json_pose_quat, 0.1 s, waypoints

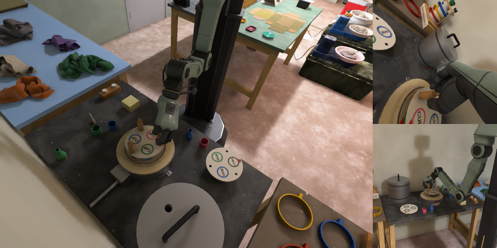R 645 -32 186, 16 -34 -92, 91 43 0, 25, tips 19 34 149, 31 77 150, 8 78 150, -13 51 68. Base. Camera 1050 161 816, -61 -14 -78, -32 95 8
{"arm": {"position": [0.645, -0.032, 0.186], "rotation": [0.164, 0.526, 0.828, -0.103], "gripper": 0.025, "thumb": [0.019, 0.034, 0.149], "index": [0.031, 0.077, 0.150], "middle": [0.008, 0.078, 0.150], "ring": [-0.013, 0.051, 0.068]}, "base": [0.000, 0.000, 0.000]}

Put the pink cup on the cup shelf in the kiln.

{"arm": {"rotation": [0.162, 0.521, 0.832, -0.102], "gripper": 0.032, "thumb": [0.019, 0.030, 0.149], "index": [0.031, 0.082, 0.150], "middle": [0.008, 0.082, 0.150], "ring": [-0.013, 0.050, 0.073]}, "base": [0.001, 0.000, 0.000]}
